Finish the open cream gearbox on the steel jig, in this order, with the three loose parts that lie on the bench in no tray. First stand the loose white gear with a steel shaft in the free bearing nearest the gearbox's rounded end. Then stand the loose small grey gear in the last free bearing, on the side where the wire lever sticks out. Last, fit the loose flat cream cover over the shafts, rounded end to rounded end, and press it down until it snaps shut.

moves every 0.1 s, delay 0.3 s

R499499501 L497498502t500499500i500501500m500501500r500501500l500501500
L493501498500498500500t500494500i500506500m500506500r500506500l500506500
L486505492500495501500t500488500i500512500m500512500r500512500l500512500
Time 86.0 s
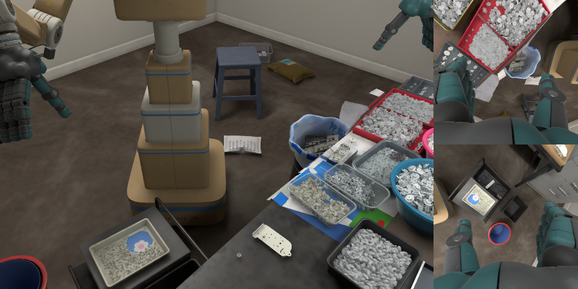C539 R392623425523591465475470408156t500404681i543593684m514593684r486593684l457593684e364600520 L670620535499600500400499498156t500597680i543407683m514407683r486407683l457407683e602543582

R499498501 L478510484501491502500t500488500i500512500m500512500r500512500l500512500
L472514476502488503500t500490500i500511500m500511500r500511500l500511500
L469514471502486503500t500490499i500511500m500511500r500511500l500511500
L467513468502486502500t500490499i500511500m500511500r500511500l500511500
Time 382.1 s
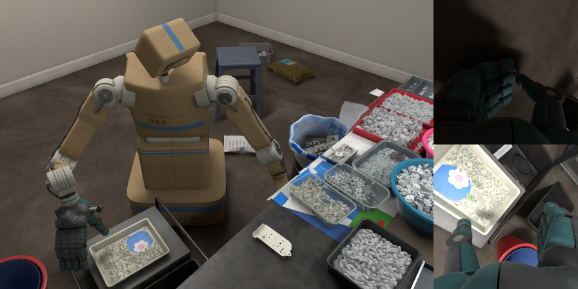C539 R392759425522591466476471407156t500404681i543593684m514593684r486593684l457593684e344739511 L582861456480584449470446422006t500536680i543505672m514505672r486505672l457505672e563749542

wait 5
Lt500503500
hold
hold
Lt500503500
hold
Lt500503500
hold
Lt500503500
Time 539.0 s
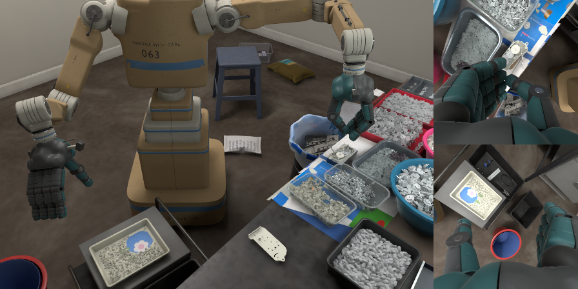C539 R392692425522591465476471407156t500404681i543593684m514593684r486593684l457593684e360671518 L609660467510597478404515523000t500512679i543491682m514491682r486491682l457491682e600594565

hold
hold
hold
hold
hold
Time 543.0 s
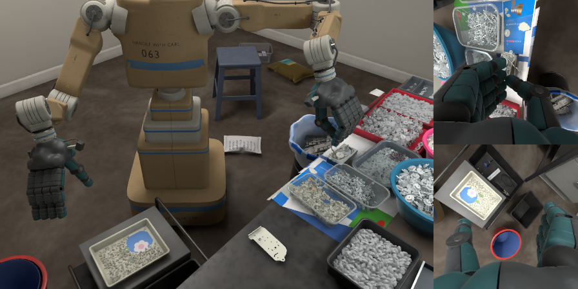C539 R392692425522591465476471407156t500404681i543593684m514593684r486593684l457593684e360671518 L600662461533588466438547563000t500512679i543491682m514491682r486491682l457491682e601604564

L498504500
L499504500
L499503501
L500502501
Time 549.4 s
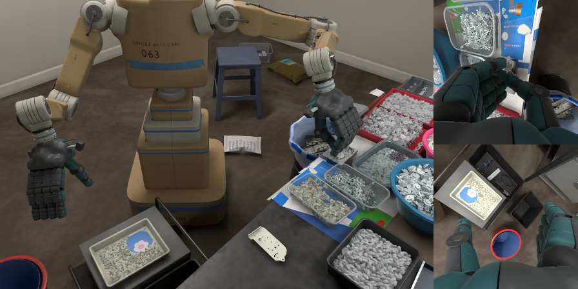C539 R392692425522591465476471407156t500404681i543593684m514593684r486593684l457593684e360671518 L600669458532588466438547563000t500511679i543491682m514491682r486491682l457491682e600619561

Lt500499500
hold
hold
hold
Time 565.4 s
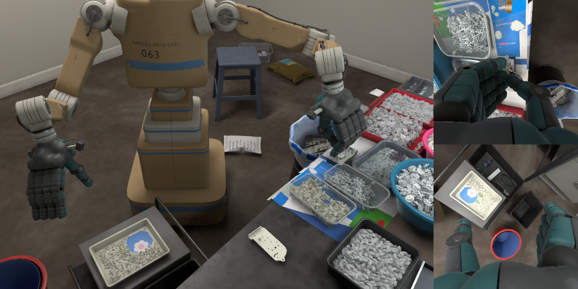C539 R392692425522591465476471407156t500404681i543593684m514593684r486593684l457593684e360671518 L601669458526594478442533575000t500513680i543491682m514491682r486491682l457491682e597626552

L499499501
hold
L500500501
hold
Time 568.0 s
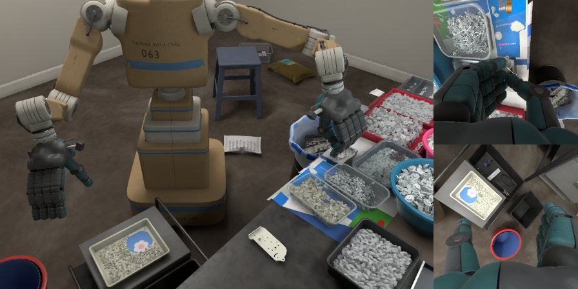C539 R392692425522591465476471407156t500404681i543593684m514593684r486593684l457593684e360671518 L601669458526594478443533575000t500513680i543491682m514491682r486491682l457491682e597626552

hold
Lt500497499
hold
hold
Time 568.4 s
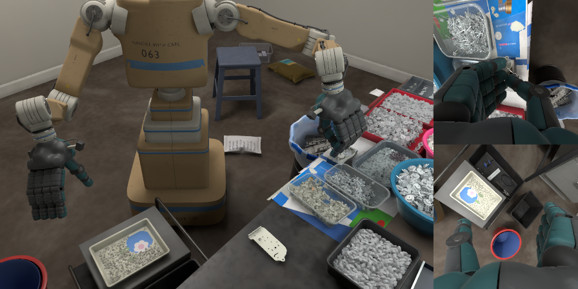C539 R392692425522591465476471407156t500404681i543593684m514593684r486593684l457593684e360671518 L601669458526594478443533575000t500512679i543491682m514491682r486491682l457491682e597626552

hold
Lt500498499
hold
hold
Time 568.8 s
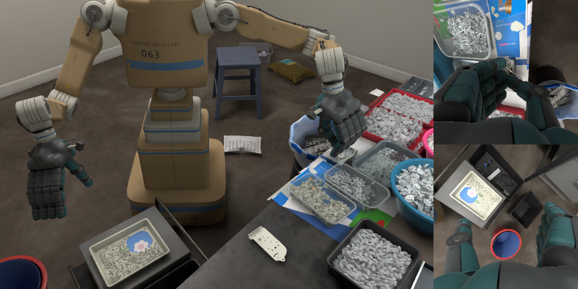C539 R392692425522591465476471407156t500404681i543593684m514593684r486593684l457593684e360671518 L601669458526594478443533575000t500510678i543491682m514491682r486491682l457491682e597626552

hold
hold
L499499501
hold
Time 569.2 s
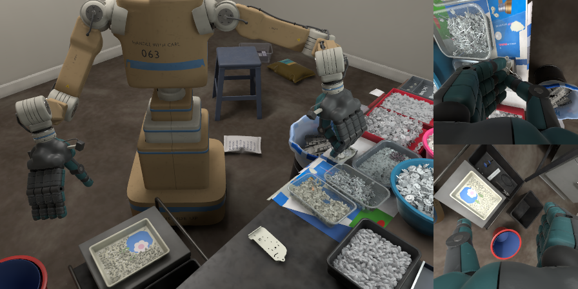C539 R392692425522591465476471407156t500404681i543593684m514593684r486593684l457593684e360671518 L601669458526594478443533575000t500510678i543491682m514491682r486491682l457491682e597626552

Lt500499500
Lt500498500
hold
hold
hold
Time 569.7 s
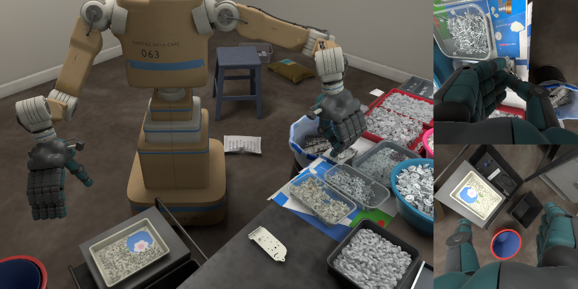C539 R392692425522591465476471407156t500404681i543593684m514593684r486593684l457593684e360671518 L601669457526594478443534575000t500510678i543491682m514491682r486491682l457491682e597627552

Lt500498499
L500498502
hold
hold
L499497502
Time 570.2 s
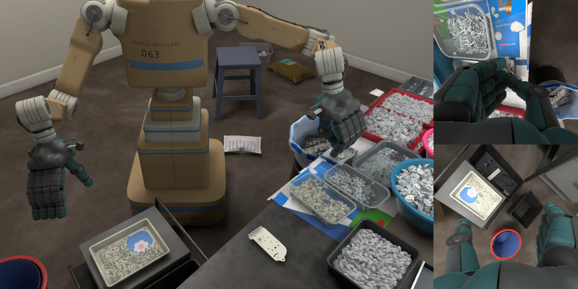C539 R392692425522591465476471407156t500404681i543593684m514593684r486593684l457593684e360671518 L601669457526594478443534575000t500509678i543491682m514491682r486491682l457491682e597627552

hold
hold
hold
L499496502
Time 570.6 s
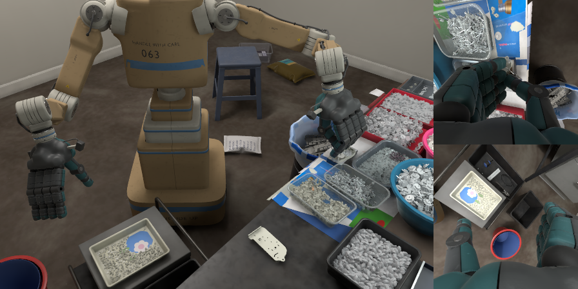C539 R392692425522591465476471407156t500404681i543593684m514593684r486593684l457593684e360671518 L601669458526594478443533575000t500509678i543490682m514490682r486490682l457490682e597626552

hold
hold
L499497502
L499496502
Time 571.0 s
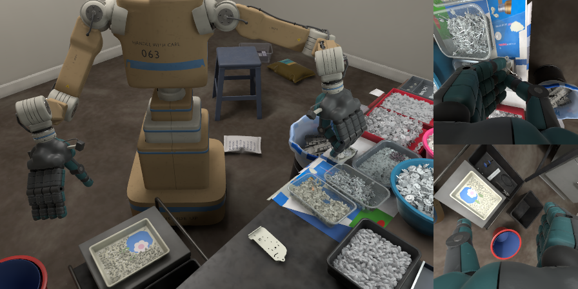C539 R392692425522591465476471407156t500404681i543593684m514593684r486593684l457593684e360671518 L601668458526594478443533575000t500509678i543490682m514490682r486490682l457490682e597626552

hold
L500496502
L499496502
L499496502
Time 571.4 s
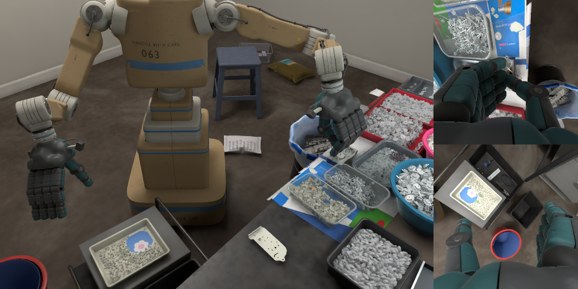C539 R392692425522591465476471407156t500404681i543593684m514593684r486593684l457593684e360671518 L601668458526594478443533575000t500509678i543490682m514490682r486490682l457490682e597626552

L499496502
hold
hold
L500497502
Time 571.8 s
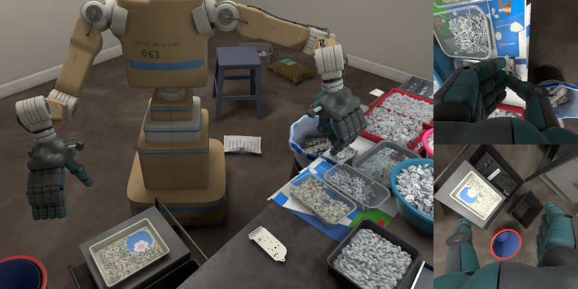C539 R392692425522591465476471407156t500404681i543593684m514593684r486593684l457593684e360671518 L600667458526594478443533575000t500509678i543490682m514490682r486490682l457490682e597625552

hold
hold
hold
hold
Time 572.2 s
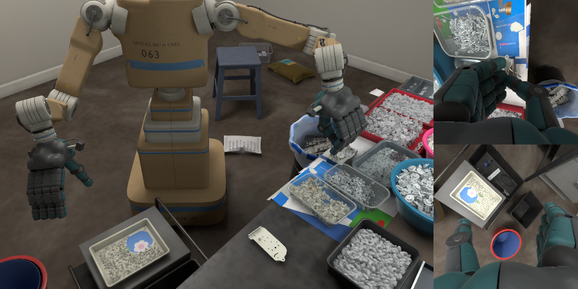C539 R392692425522591465476471407156t500404681i543593684m514593684r486593684l457593684e360671518 L600667458526594478443533575000t500509678i543490682m514490682r486490682l457490682e597625552

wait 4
L499497501
hold
L499496502
L500495502
L500495502
L500495502
L499494502
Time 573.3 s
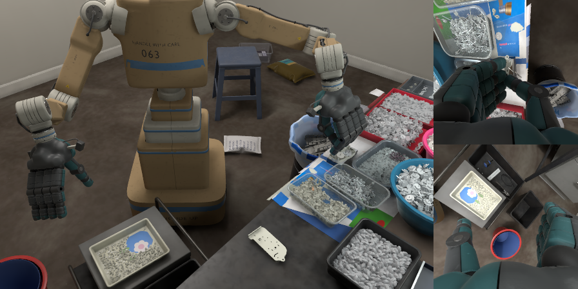C539 R392692425522591465476471407156t500404681i543593684m514593684r486593684l457593684e360671518 L600667458526594478443533575000t500509678i543490682m514490682r486490682l457490682e597625552

L499494501
L499495501
L500496502
L500496502
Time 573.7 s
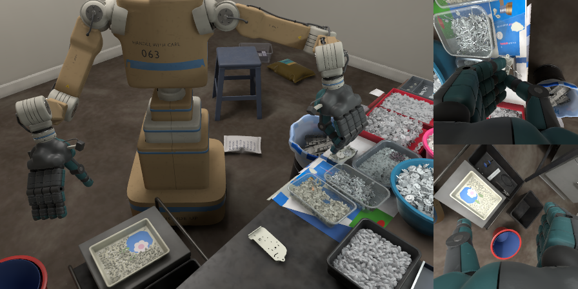C539 R392692425522591465476471407156t500404681i543593684m514593684r486593684l457593684e360671518 L600665458526594478443533575000t500509678i543490682m514490682r486490682l457490682e598624552

hold
hold
hold
hold
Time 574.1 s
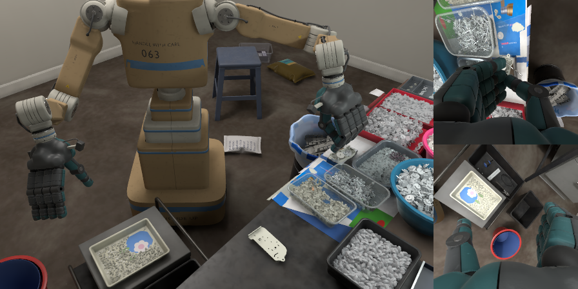C539 R392692425522591465476471407156t500404681i543593684m514593684r486593684l457593684e360671518 L600664458526594478443533575000t500509678i543490682m514490682r486490682l457490682e598623552

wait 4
R500497500500500499500
R502496499499499499500
R505494497499498499500
R509493495499498498500
R513491492498497497500
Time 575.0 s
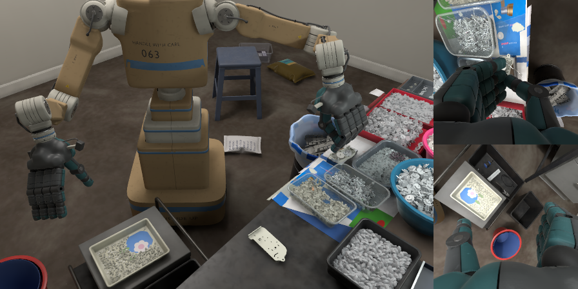C539 R392692425523591465476471407156t500404681i543593684m514593684r486593684l457593684e360671518 L600664458526594478443533575000t500509678i543490682m514490682r486490682l457490682e598623552

R516490491497495497500
R519488490497494497500
R521487489497494496500
R524484487497493496500
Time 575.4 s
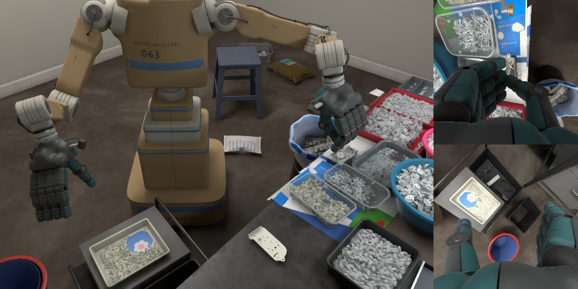C539 R396690422527590465478470407156t500404681i543593684m514593684r486593684l457593684e362670516 L600664458526594478443533575000t500509678i543490682m514490682r486490682l457490682e598623552

R526483487496492496500
R530482487496492495500
R532482488496491494500
R534481488495490494500
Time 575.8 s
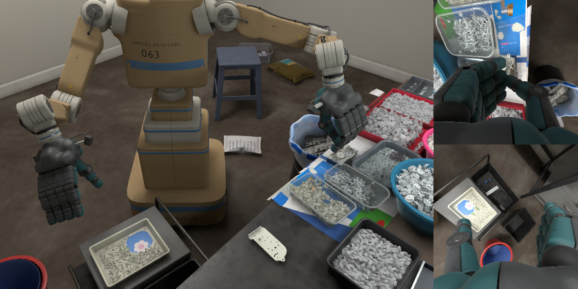C539 R406685417534587464486467407156t500404681i543593684m514593684r486593684l457593684e367667510 L600664458526594478443533575000t500509678i543490682m514490682r486490682l457490682e598623552

R536481488495490495500
R538479489494489494500
R539479491494488494500
R541480492494488494500
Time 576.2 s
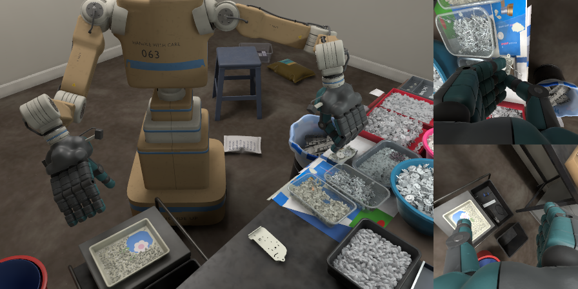C539 R423676410548581465498461408156t500404681i543593684m514593684r486593684l457593684e374663504 L600664458526594478443533575000t500509678i543490682m514490682r486490682l457490682e598623552

R543480494494488494500
R543481496494487494500
R543481497494487493500
R544482499494487493500
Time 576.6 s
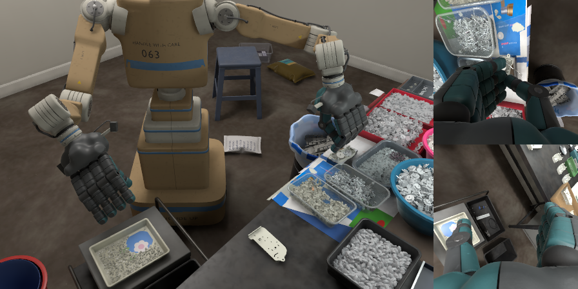C539 R441668405560574469512454412156t500404681i543593684m514593684r486593684l457593684e383658498 L600664458526594478443533575000t500509678i543490682m514490682r486490682l457490682e598623552

R544484501494487493500
R544485503493488493500
R543486505493488494500
R543488507493488494500
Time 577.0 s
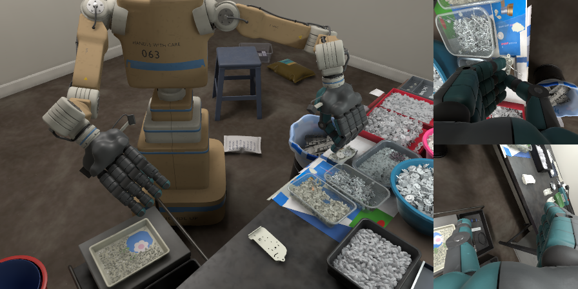C539 R461661404572565477524445420156t500404681i543593684m514593684r486593684l457593684e392652493 L600664458526594478443533575000t500509678i543490682m514490682r486490682l457490682e598623552

R541489508494488493500
R540492510494489493500 L499497502
R540493511494489493500 L499497502
R537495512494490494500
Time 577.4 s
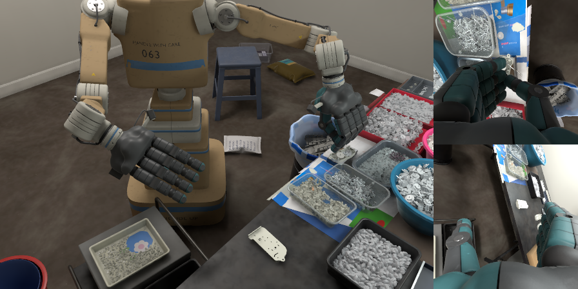C539 R481656406581556486533435432156t500404681i543593684m514593684r486593684l457593684e402646490 L600664458526594478443533575000t500509678i543490682m514490682r486490682l457490682e598623552

R536496513494491494500
R534498514494492494500
R532499514494492494500
R529500515495493495500
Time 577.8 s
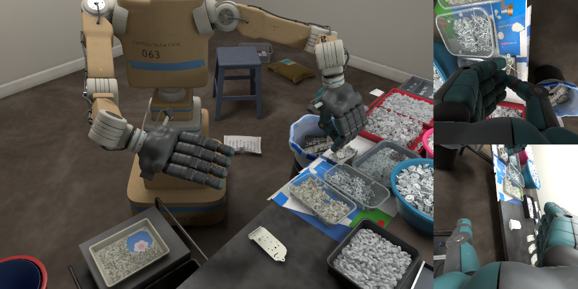C539 R499654410588548496537426444156t500404681i543593684m514593684r486593684l457593684e411641489 L600664458526594478443533575000t500509678i543490682m514490682r486490682l457490682e598623552

R527502515496494495500
R525503516496494495500
R522503516496495496500
R519503515496496496500
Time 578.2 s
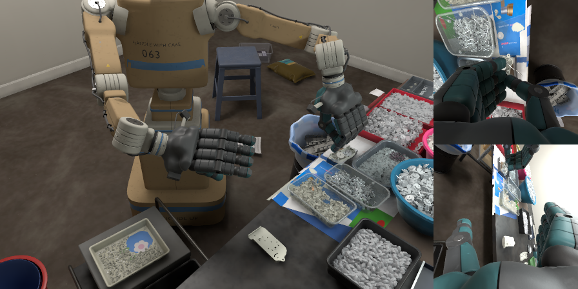C539 R512654414591541502537420454156t500404681i543593684m514593684r486593684l457593684e419637490 L600664458526594478443533575000t500509678i543490682m514490682r486490682l457490682e598623552

R517503514496496496500
R514503514497497497500
R511503513498498498500
R509503512498498498500
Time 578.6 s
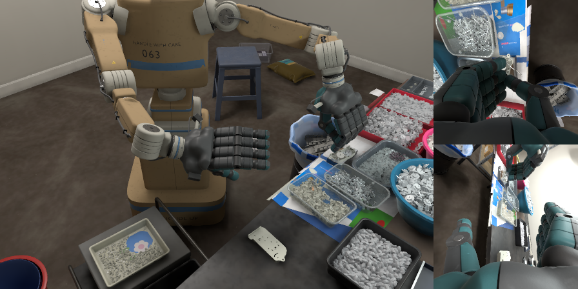C539 R524657421594534508535414463156t500404681i543593684m514593684r486593684l457593684e425635491 L600664458526594478443533575000t500509678i543490682m514490682r486490682l457490682e598623552

R506501510498498498500
R503500509
R501499508
hold
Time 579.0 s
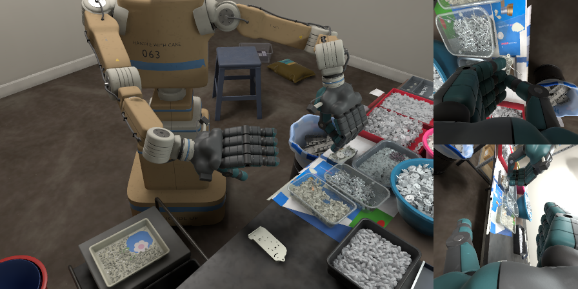C539 R530659424594531511533411468156t500404681i543593684m514593684r486593684l457593684e429633491 L600664458526594478443533575000t500509678i543490682m514490682r486490682l457490682e598623552

hold
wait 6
L500497502500499500500
L500497502499498501500
L499497502499497502500
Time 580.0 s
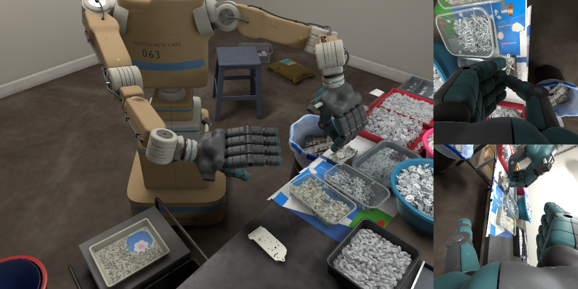C539 R531660425594531511533411468156t500404681i543593684m514593684r486593684l457593684e430632492 L600664458526594478443533575000t500509678i543490682m514490682r486490682l457490682e598623552

L500497503499495503500
L500497502498494504500
L500497502498492504500
L500496503497491505500
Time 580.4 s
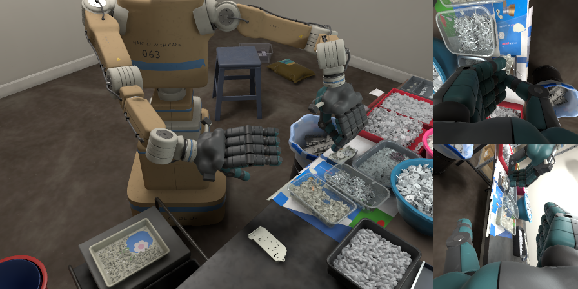C539 R531660425594531511533411468156t500404681i543593684m514593684r486593684l457593684e430632492 L600664458525594478439533573000t500509678i543490682m514490682r486490682l457490682e598622552

L499496503497490506500
L500496503497489506500
L500496502497489506500
L500496503498490506500
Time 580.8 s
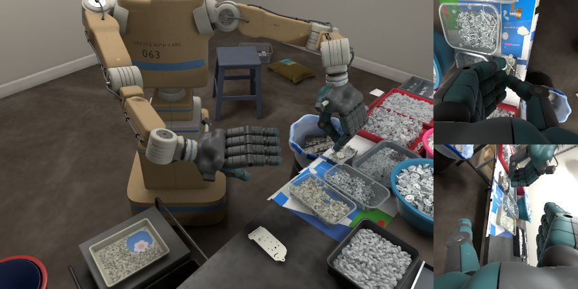C539 R531660425594531511533411468156t500404681i543593684m514593684r486593684l457593684e430632492 L601663458521595478429530563000t500509678i543490682m514490682r486490682l457490682e598620553

L500496503497490506500
L500496503497489506500
L501496504497489506500
L500496503497490506500
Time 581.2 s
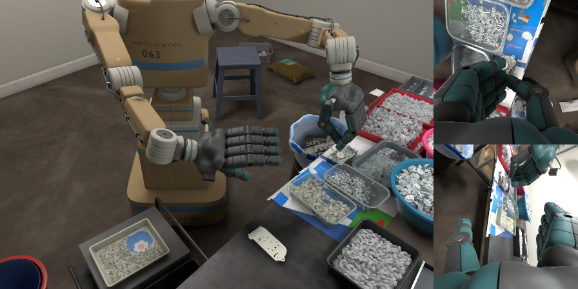C539 R531660425594531511533411468156t500404681i543593684m514593684r486593684l457593684e430632492 L601663459516596478418525551000t500509678i543490682m514490682r486490682l457490682e599617554

L500496503497490506500
L500496503497490506500
L500496503497490506500
L500496504498490506500
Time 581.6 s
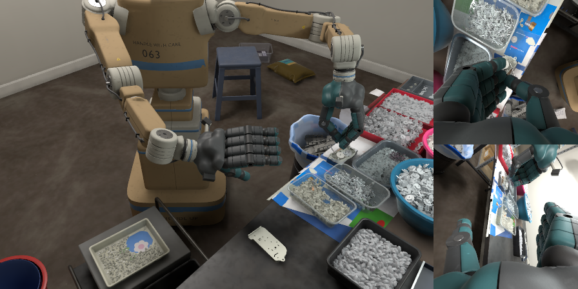C539 R531660425594531511533411468156t500404681i543593684m514593684r486593684l457593684e430632492 L601662459510596475408518534000t500509678i543490682m514490682r486490682l457490682e600613557

R497497506 L500496504498491505500
L500497504498493504500
L500497503498495503500
L500497503499497502500
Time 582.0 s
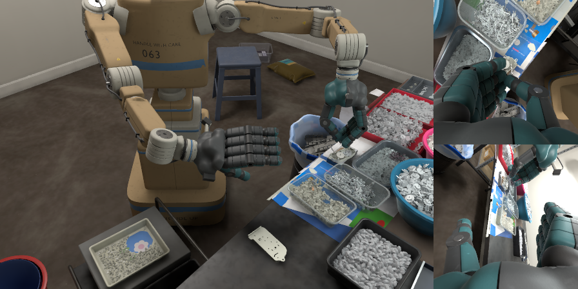C539 R531660425594531511533411468156t500404681i543593684m514593684r486593684l457593684e430632492 L601661459505596473402510519000t500509678i543490682m514490682r486490682l457490682e601608560

L499497503500498501500
hold
hold
hold
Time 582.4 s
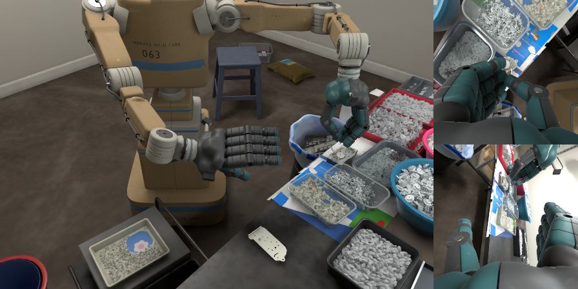C539 R531660425594531511533411468156t500404681i543593684m514593684r486593684l457593684e430633492 L601661459503596472401507512000t500509678i543490682m514490682r486490682l457490682e601605561

L500498503
hold
R497497505
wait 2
L499497503499499500500
L499497503499497500500
L499497503500495501500
L499497503500492502500
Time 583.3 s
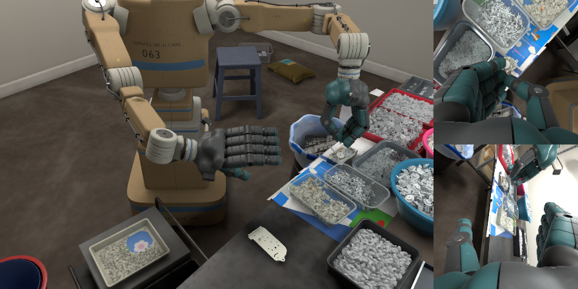C539 R531660425594531511533411468156t500404681i543593684m514593684r486593684l457593684e430633492 L601661459503596472401506511000t500509678i543490682m514490682r486490682l457490682e601605561

L499498503499489503500
L499498503499487504500
L499497503499485504500
L498497503499483505500
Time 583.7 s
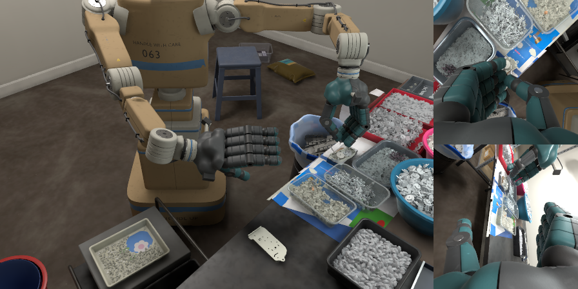C539 R531660425594531511533411468156t500404681i543593684m514593684r486593684l457593684e430633492 L601661459503596472400504502000t500509678i543490682m514490682r486490682l457490682e601605561

L498498503499483505500
L498498503499483505500
L498497503499483505500
L498497502499484505500
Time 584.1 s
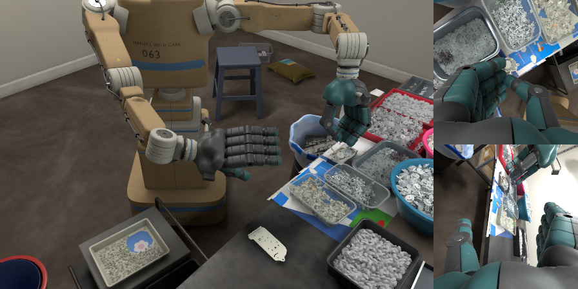C539 R531660425594531511533411468156t500404681i543593684m514593684r486593684l457593684e430633492 L600661460503596472403497478000t500509678i543490682m514490682r486490682l457490682e601605562

L499497502499483505500
L499498503499483504500
L498498503499484504500
L498497503499484505500
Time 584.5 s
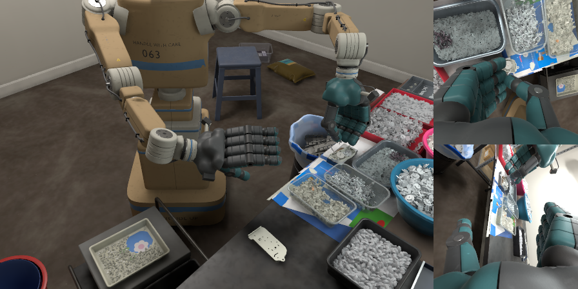C539 R531660425594531511533411468156t500404681i543593684m514593684r486593684l457593684e430633492 L600661459503596472412489454000t500509678i543490682m514490682r486490682l457490682e601605562

L498497503500485505500
L499498503500486504500
L498498503499488503500
L498498503499491502500
